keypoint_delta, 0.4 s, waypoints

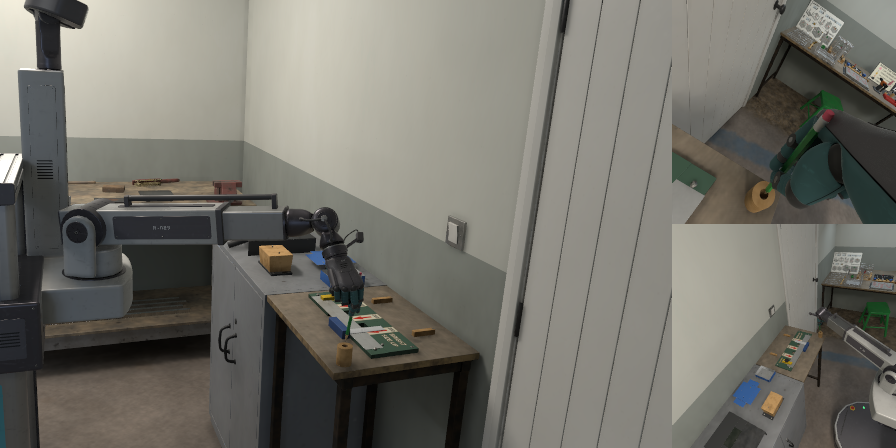R 85 591 1490, 13 99 10, 40 5 -92, 0, tips 15 41 121, 24 51 120, 6 56 123, -8 28 64, -17 31 56. Base. Camera 739, 2 24 97, 100 -7 0

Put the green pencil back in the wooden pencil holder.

R498526497501500503501501503t499512495i499499500m500491496r500500499l501499501 B500500500
